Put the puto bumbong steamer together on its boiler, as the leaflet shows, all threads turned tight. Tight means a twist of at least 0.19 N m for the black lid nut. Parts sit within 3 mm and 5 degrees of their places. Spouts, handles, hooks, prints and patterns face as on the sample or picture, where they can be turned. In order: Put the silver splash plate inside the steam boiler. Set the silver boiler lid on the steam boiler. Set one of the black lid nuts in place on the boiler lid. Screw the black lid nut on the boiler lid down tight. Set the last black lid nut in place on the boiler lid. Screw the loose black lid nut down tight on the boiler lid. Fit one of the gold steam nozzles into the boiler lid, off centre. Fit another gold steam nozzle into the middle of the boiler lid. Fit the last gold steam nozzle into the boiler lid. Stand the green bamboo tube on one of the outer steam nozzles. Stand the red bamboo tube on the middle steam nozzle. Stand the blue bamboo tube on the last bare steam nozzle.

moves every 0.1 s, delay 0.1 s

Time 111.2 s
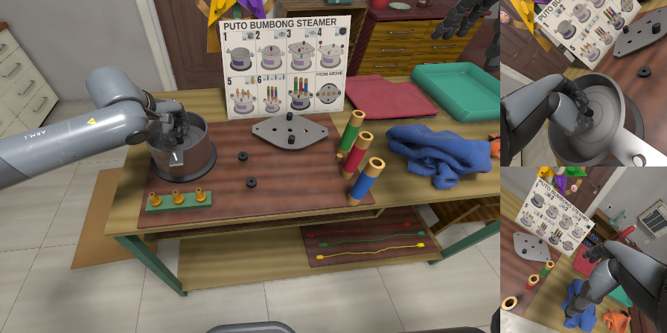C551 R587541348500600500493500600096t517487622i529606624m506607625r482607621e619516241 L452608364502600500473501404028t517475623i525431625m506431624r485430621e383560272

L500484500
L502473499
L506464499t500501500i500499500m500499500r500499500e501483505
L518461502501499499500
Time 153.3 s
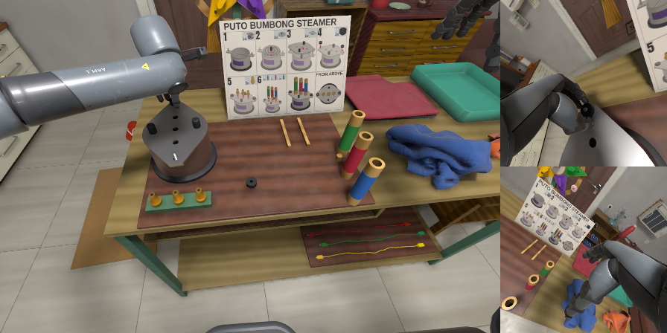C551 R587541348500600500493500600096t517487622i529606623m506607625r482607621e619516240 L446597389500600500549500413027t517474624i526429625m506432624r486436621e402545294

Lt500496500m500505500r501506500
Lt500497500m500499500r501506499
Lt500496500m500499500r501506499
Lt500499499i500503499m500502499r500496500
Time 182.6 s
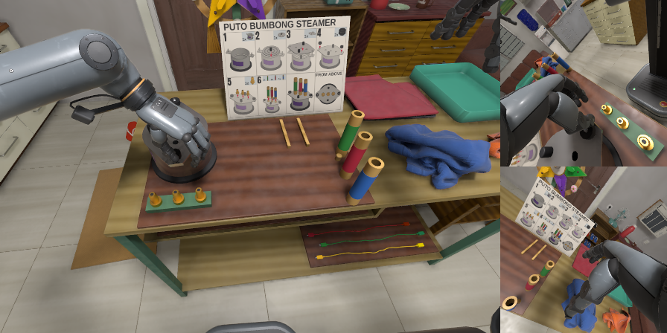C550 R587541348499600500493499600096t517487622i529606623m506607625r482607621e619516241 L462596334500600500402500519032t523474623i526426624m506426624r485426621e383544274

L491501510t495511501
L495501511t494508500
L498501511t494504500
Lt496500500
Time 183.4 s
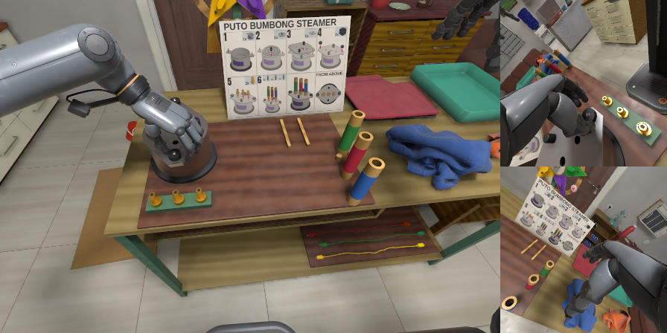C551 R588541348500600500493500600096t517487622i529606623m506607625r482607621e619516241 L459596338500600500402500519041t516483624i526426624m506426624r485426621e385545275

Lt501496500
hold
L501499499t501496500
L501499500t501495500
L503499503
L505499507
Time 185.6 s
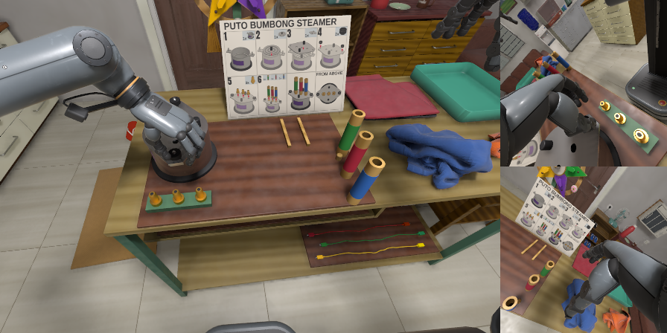C551 R587541348500600500493500600096t517487622i529606623m506607625r482607621e619516241 L460595336500600500402500519040t520483623i526426624m506426624r485426621e384544274

L500501511t496502500
L502500509t499497500
Lt501495499
L500500501t501495500
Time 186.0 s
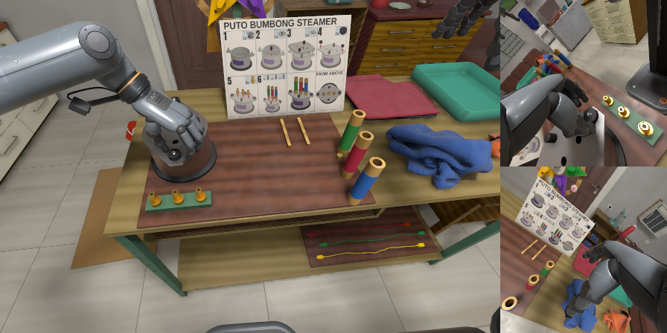C551 R587541348500600500493500600096t517487622i529606623m506607625r482607621e619516241 L460596340500600500402500519043t516485624i526426624m506426624r485426621e385545277

Lt501496500
Lt501496500
Lt501496500
Lt501495499
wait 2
L504499502t501495500
L507499504t501494500
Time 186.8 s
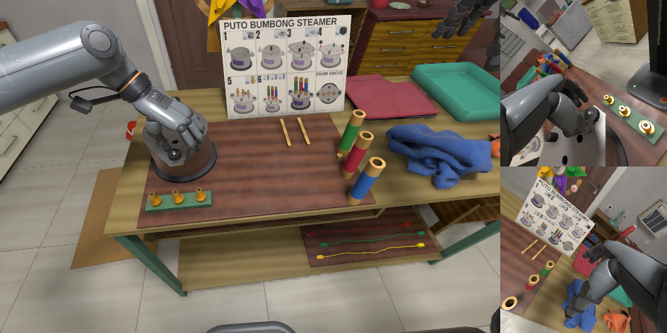C551 R587541348500600500493500600096t517487622i529606623m506607625r482607621e619516241 L460596340500600500402500519040t516482623i526426624m506426624r485426621e386545277

L510500504
L511500502
L512500498
L512500494
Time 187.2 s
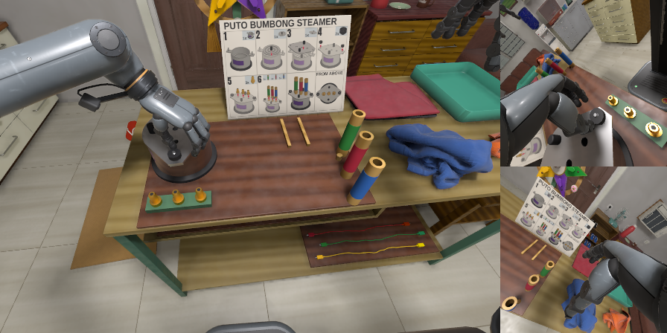C551 R587541348500600500493500600096t517487622i529606623m506607625r482607621e619516240 L464595342500600500402500519038t515481624i526426624m506426624r485426621e387546280

L509500490t503495499
L506500487
L500501486t505499500
L497501487t505503501
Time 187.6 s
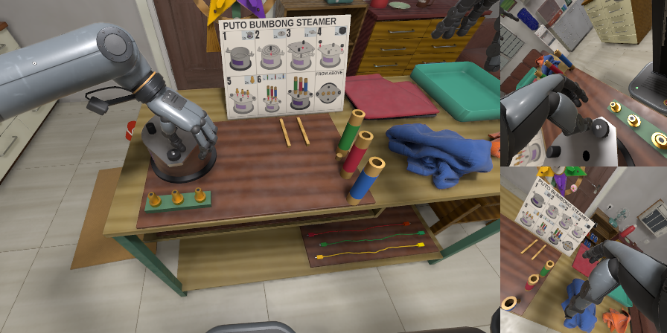C551 R587541348499600500493500600096t517487622i529606623m506607625r482607621e619516240 L467595338500600500402500519031t515474622i526426624m506426624r485426621e386546278

L501500490t504506501
L504500493t502507501e499495498
L496500491t500507501
L483500488t497503500
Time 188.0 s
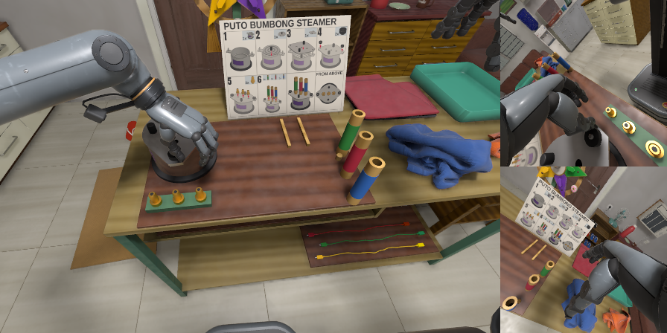C551 R587541348500600500493500600096t517487622i529606623m506607625r482607621e619516241 L468596334500600500402500519037t520479623i526426624m506426624r485426621e385544276

L474500494
L472500505t497501500i500499500m500499500r500499500
L480500517t499501500
L490501524
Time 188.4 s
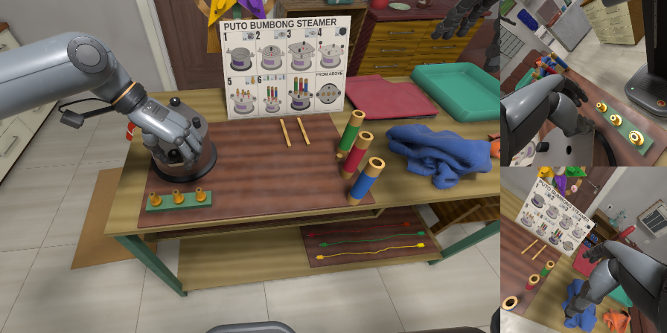C550 R587541348500600500493499600096t517487622i529606623m506607625r482607621e619516241 L458596333500600500402500519039t517481623i526426624m506425624r485425621e382544272

L497501517
hold
hold
hold
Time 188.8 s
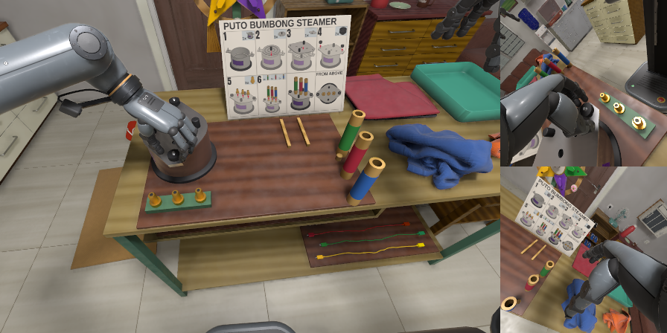C551 R587541348499600500493500600096t517487622i529606623m506607625r482607621e619516240 L456596339500600500402500519040t517482623i526425624m506425624r485425621e383545274

hold
hold
hold
hold
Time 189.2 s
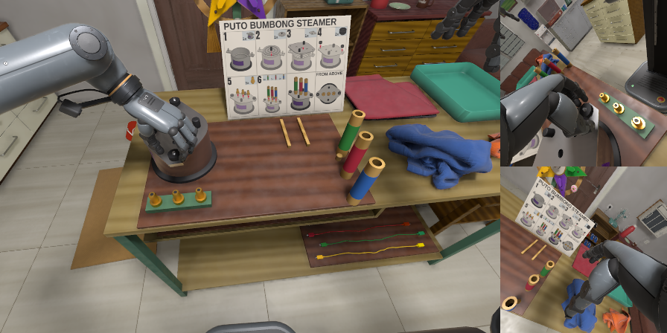C551 R587541348500600500493500600096t517487622i529606623m506607625r482607621e619516240 L456596339500600500402500519040t517482623i526425624m506425624r485425621e383545274

Lt500499500r500503500
L500500501t500495500i500502500m500501500
Lt500498500m500502500r500502500
Lt500498500i500501500m500501500r500501500
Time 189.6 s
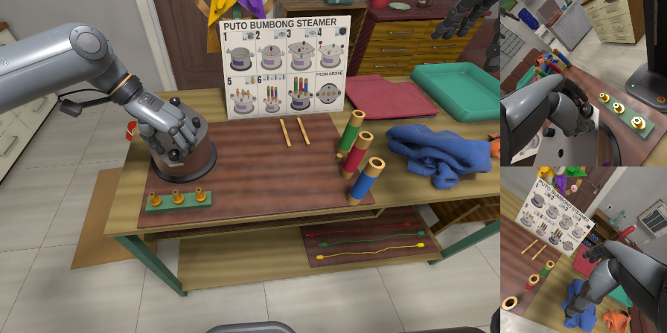C551 R587541348500600500493500600096t517487622i529606623m506607625r482607621e619516241 L456596339500600500402500519036t517479623i526426624m506426624r485428621e384545274

Lt501493499i500504500m500502500
Lt500499500i500501500m500500501
Lt500496500i500503500m500502500r500503500
Lt499503501i500501500r500501500
Lt500497500i500499500m500506499r500505500
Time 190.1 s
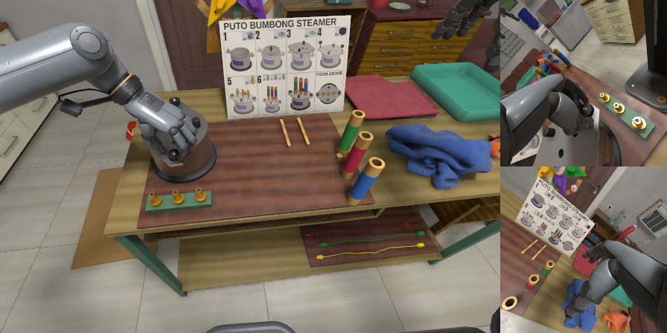C551 R587541348500600500493500600096t517487622i529606623m506607625r482607621e619516241 L456596339500600500402500519031t517475623i526428625m506428625r485430621e384545274

Lt500496500i500499500m500505500r500505500
Lm500505500r500505500
Lt500496500m500499500r500505500
Lt500497500m500499500r500505500
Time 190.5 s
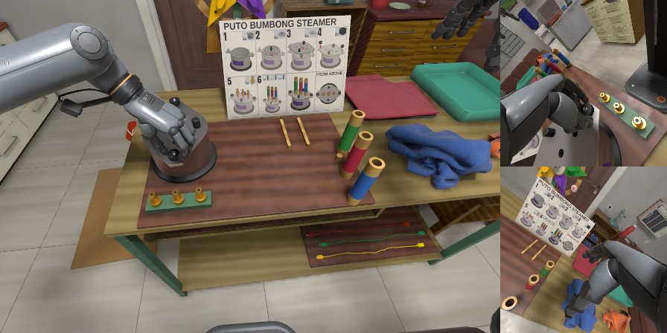C551 R587541348500600500493500600096t517487622i529606623m506607625r482607621e619516241 L456596339500600500402500519025t517471623i526427625m506432625r486435621e384545274

Lt500497500r500505500
Lt500496500r500505500
Lt500499500i500501500m500501500r500496500
Lt500495498i500504499m500502499
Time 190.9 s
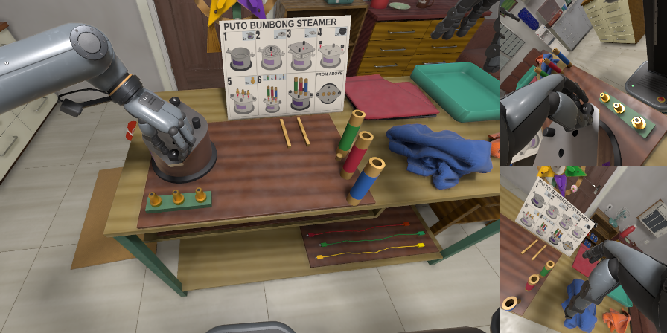C551 R587541348500600500493500600096t517487622i529606623m506607625r482607621e619516241 L456596339500600500402500519024t517469624i526427625m506431625r486440621e384545274

Lm500503499
L500500500500508500500t501494498i500504499
L500499500500520500500t501493498
L500499500500529500500i500504499e515505522
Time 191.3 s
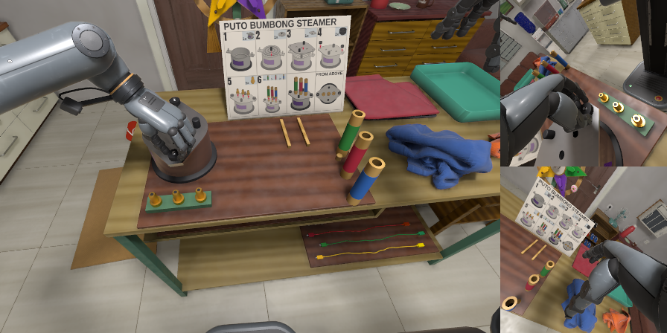C551 R587541348500600500493500600096t517487622i529606623m506607625r482607621e619516241 L456596339500600500405500532022t517468623i526428624m506432624r486435621e385547277

L500499499500532500500
L499499499500532500500i500505499
L499499499500531501500t501493498m500503499
L499499499500531501500t502491498
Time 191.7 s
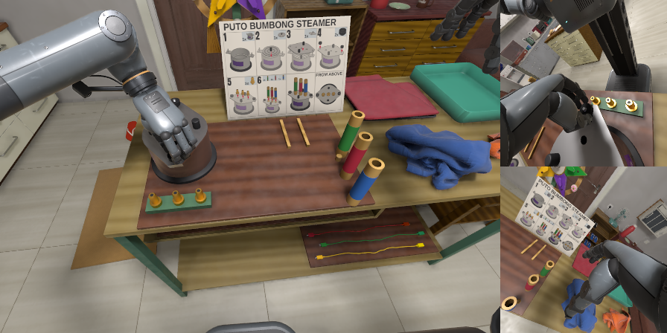C551 R587542348500600500493500600096t517487622i529606623m506607625r482607621e619516240 L456597339501600501431500572022t516468623i526429624m506432624r486435621e393550286

L499499499499531501500t502490497i500506499m500504499e518501518
Re500501499 L498499499499532501500e519492517
L498499499500532501500e518483515
L498499499500532501500e518476513
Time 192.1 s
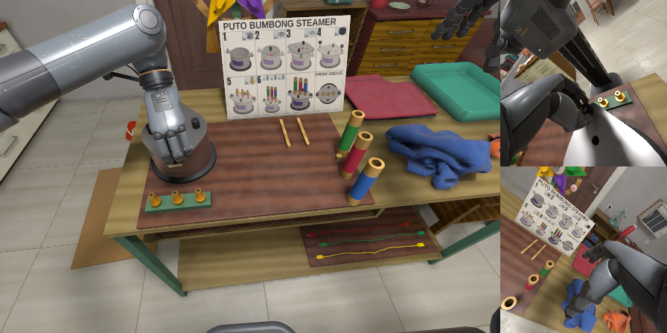C551 R587542348499600500493500600096t517487622i529606623m506607625r482607621e618515240 L456597339501600500472500596021t517468623i526429624m506432624r486435621e401547294

L497499499500532501500e517474510
L497499499500532501500e516472507
L496499499500531501500e515472505
L496499500500532501500e515472503
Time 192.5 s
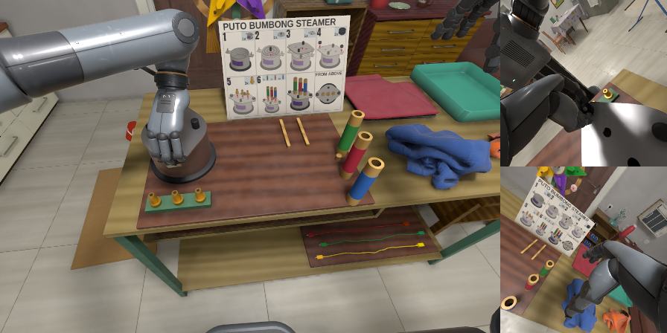C551 R587542348499600500493500600096t517487622i529606623m506607625r482607621e618516240 L456597339500600500519500598021t519468623i526430624m506431625r486435621e408535298

L497500500500532500500t498490497e515471501
L499500500500525500500t499495499i500501500m500503499e511479500
Lt501500500i500498500m500500501
L499502499500503500500t500502500i500496500m500499500r500499500
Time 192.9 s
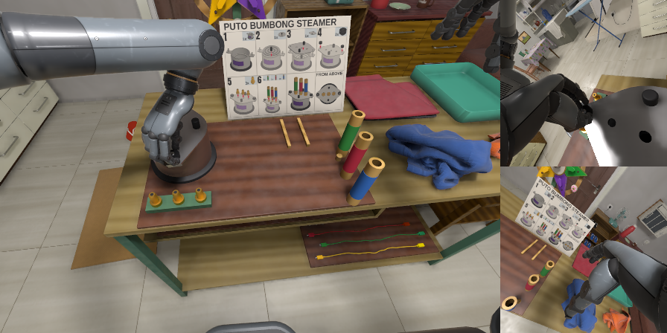C551 R587542348499600500493500600096t517487622i529606623m506607625r482607621e618516241 L455596339500600500551500586019t520467623i525432624m506431625r486435621e413527298

L499502500t500503500i500496500m500498500r500498500
Lt499503500i500496501m500497500r500497500
Lt500503500i500497501m500497500r500496500
Lt500504500i500498500m500497500
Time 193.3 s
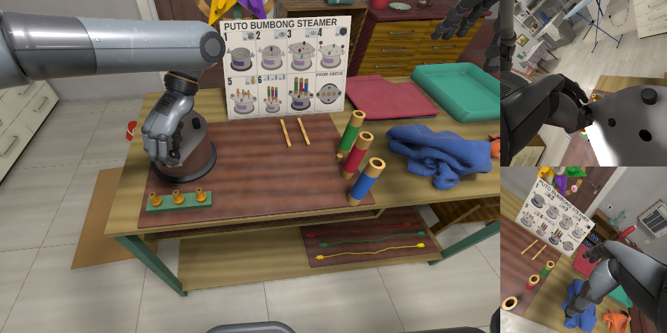C551 R587541348500600500493500600096t517487622i529606623m506607625r482607621e619516240 L456596339500600500551500586027t519471623i526427624m506428625r486432621e413527298

Li500501500m500499500r500498500
Lt499505501r500496500
Lt498505501
hold
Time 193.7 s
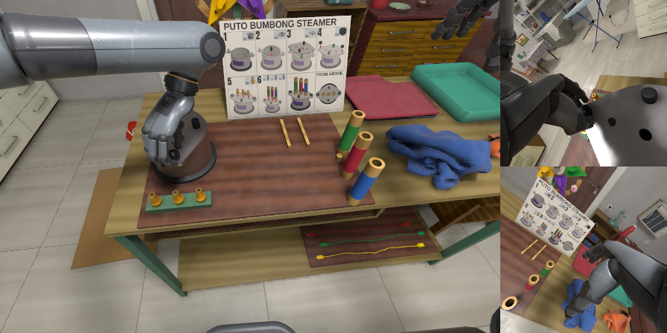C551 R587541348500600500493500600096t517487622i529606623m506607625r482607621e619516240 L456596339500600500551500586033t519476624i526428624m506427625r485427621e413527298

Lt498503500
Li500499501
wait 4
L499501499i500500499
hold
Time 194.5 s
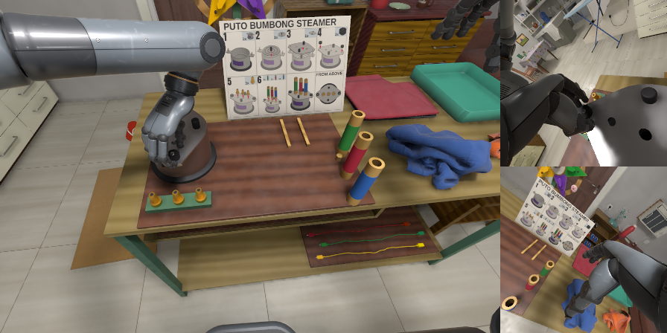C551 R587541348500600500493500600096t517487622i529606623m506607625r482607621e619516240 L456596339500600500551500586036t517479624i526427625m506427625r485427621e413527298

hold
hold
L501500500500491500500t500501500
L502501499500482500500i500499500m500499499r500499500e500498499
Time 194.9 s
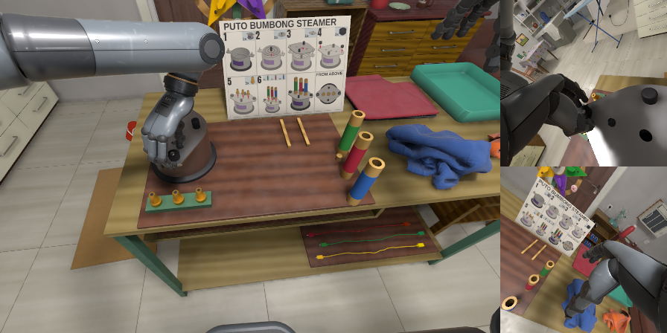C551 R587541348499600500493500600096t517487622i529606623m506607625r482607621e619516240 L456596339500600500546500589036t517479624i526427624m506427625r485427621e413527298

L501501499500479500500
L501500499500478500500m500499500
L501501499500470500500
L500501499501462500500e487498492
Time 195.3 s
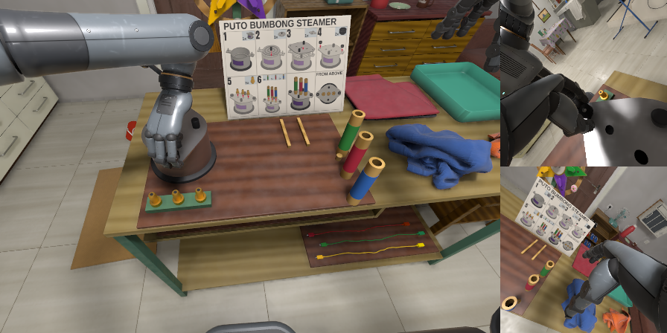C551 R587541348499600500493500600096t517487622i529606623m506607625r482607621e619516241 L456597339500600500511500599038t517480624i526426624m506426625r485426621e411527297

L499500500501459499500
L499499500500461499500
L500500499499475499500
hold
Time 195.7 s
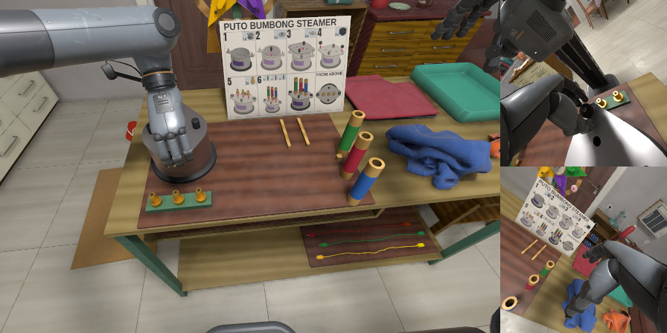C551 R587541348500600500493500600096t517487622i529606623m506607625r482607621e619516241 L456597339500600500459500591038t517480624i526426624m506426625r485426621e404527292

hold
hold
hold
L499500500
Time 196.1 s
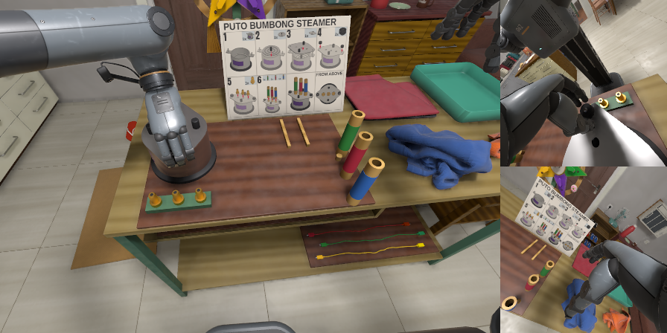C551 R587542348499600500493500600096t517487622i529606623m506607625r482607621e619516240 L456597339500600500459501591038t517480624i526426624m506426625r485426621e404527292

hold
hold
L499499501t500498500i500502500m500503500r500502500
L497498501t500495499m500502499r500505500
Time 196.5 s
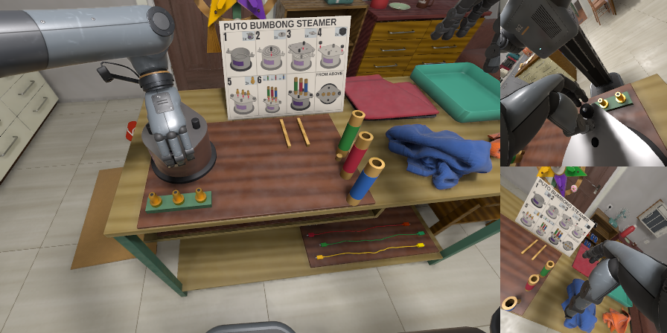C551 R587542348500600500493500600096t517487622i529606623m506607625r482607621e619516240 L456597339500600500459501591037t517480624i526426624m506426625r485426621e404527292

Lt501482497i499508499m500505499r500505500e501496499
Lt500496500i500503500m500504500r500504500
Lt500499501i500503501m500504501r500505500
Lt500499500i500502500m500501500r500503500
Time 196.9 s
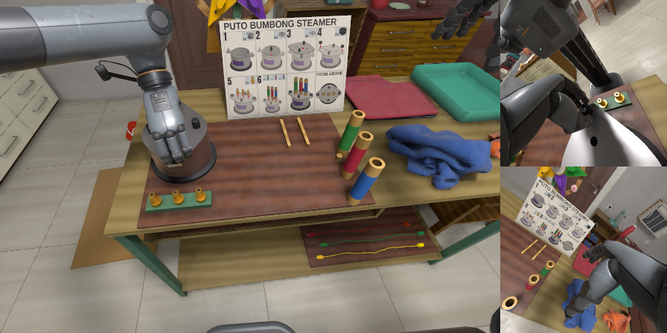C551 R587541348500600500493500600096t517487622i529606623m506607625r482607621e619516241 L455596339500600500459501591025t517472623i526430625m506431625r486432621e404526292

Lt502483495i499510497m500504498
Lt502480494i499511497m500504498
Lt502479493i499512497m500506498
Lt503478492i499514496
Lt503476491i499517495m500509497r500502500
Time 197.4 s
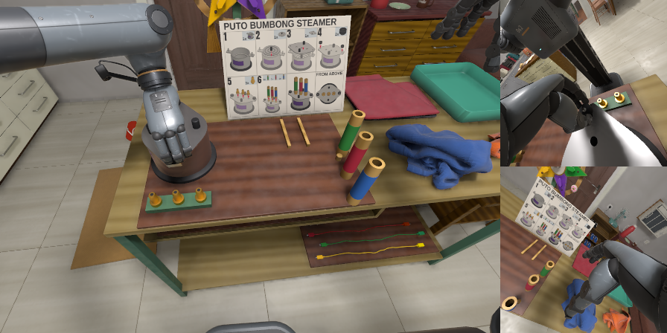C551 R587541348500600500493500600096t517487622i529606623m506607625r482607621e619516240 L455596339500600500459500591021t517469622i525432624m506431624r486434621e404526292

Lt503475490r500503500
L500500500500501500500t503474490i499518495m500510497
L501500500500507500500
L501500500500514500500t504470487i498520493m500511496
L501501501500517500500t505467485i498522492m500512496
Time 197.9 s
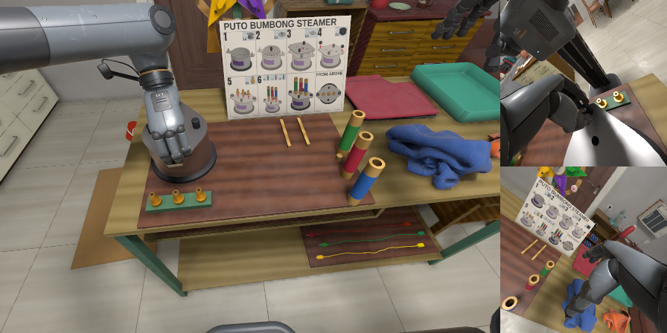C551 R587541348500600500493500600096t517487622i529606623m506607625r482607621e619516241 L456596339501600500468500595019t516468622i525431625m506432624r486437621e406527293

L501501500500517501500i498523492
L500501500500517501500i498524491
L499503500499516500500t504473486i498523492r500502500e508500505
L498504501499510500500
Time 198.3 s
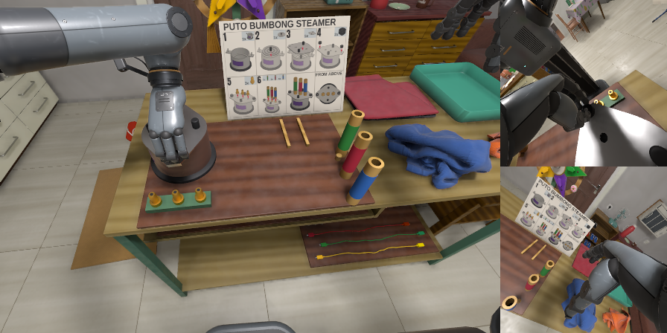C550 R587541348499600501493499600096t517487622i529606623m506607625r482607621e619516241 L456596339500600500492500600011t517462621i525433624m506435624r486437621e409527296

hold
L498504501500502500500
hold
hold
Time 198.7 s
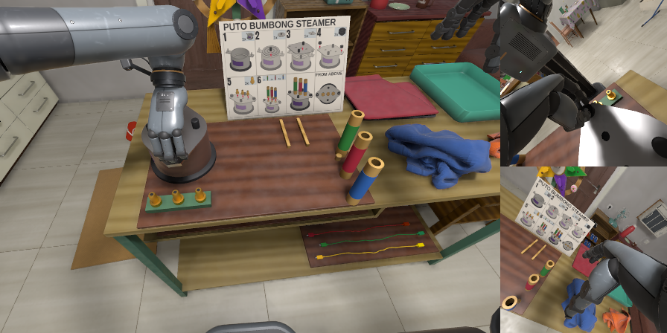C550 R587541348499600500493500600096t517487622i529606623m506607625r482607621e619516241 L456596339500600500496500600011t517462621i525433624m506435624r486439621e409527296

L498504500500506500500
L498504500500511500500
L498504500500509500500
hold
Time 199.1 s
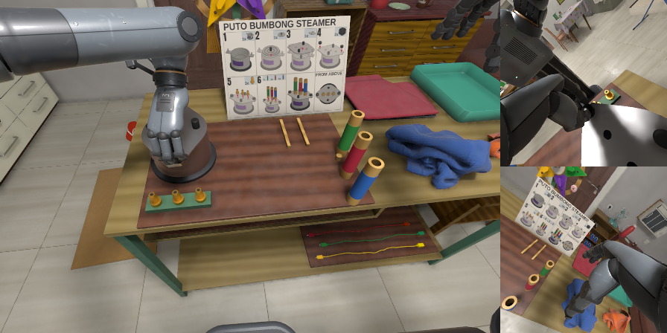C550 R587542348499600500493500600096t517487622i529606623m506607625r482607621e618516241 L456596339500600500505500600011t518462621i525433624m506435624r486439621e410527297

hold
Lt503473487r500499500
Lt502482492i499515495m500505498r500497500
Lt500502500i500503499m500497500r499492500
L498504501t499516502i501495500m500492501r499490500
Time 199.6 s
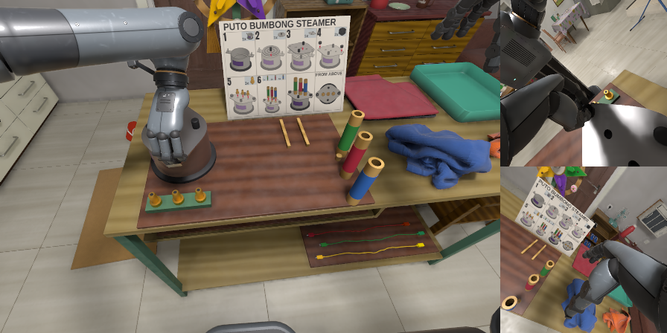C550 R587541348499600500493500600096t517487622i529606623m506607625r482607621e619516241 L456596339500600500506500600012t518463621i525432624m506435623r486435621e410527297

Lt499519502i501494500m500490501r499491500
Lt499521503i501494501m500493501
Lt500514501m500498500
Lt500503500i500499500
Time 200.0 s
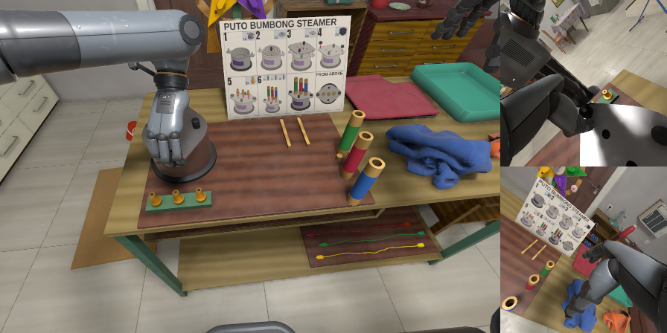C551 R587541348500600500493500600096t517487622i529606623m506607625r482607621e619516240 L456597339500600500506500600041t517483623i526426625m506426625r485426621e410527296

Lt500497500i500501500
hold
hold
hold
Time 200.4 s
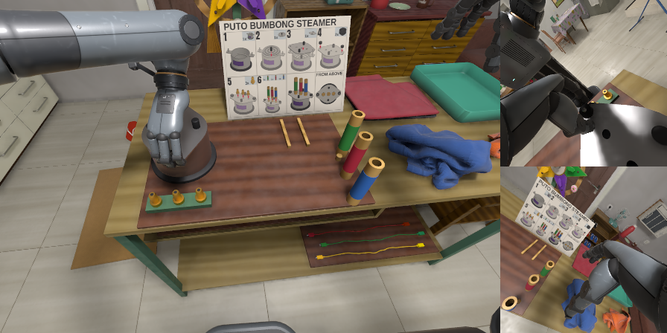C551 R587541348499600500493500600096t517487622i529606623m506607625r482607621e619516241 L456597339500600500506500600037t517480623i526427625m506426624r485426621e410527297

hold
L500500500500482500500
L500500500500464500500i500499500e486497490
L499500500500458500500
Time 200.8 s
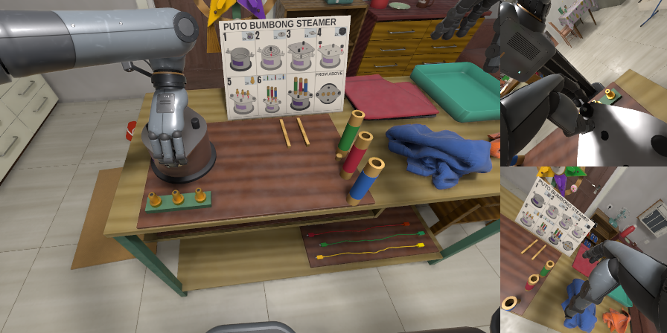C551 R587542348499600500493500600096t517487622i529606623m506607625r482607621e619516240 L456597339500600500480500598037t517480623i526426625m506426624r485426621e407527295

L499500500500461499500
L499500499500475499500e486497488
L500499499500491500500
L501500500
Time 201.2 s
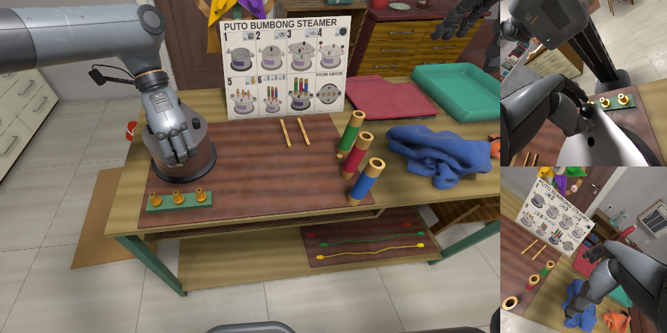C551 R587541348500600500493500600096t517487622i529606623m506607625r482607621e619516241 L456597339500600500445500584038t517480623i526426625m506426624r485426621e402526290

hold
hold
hold
L498499500t500498500i500503500m500502500r500502500
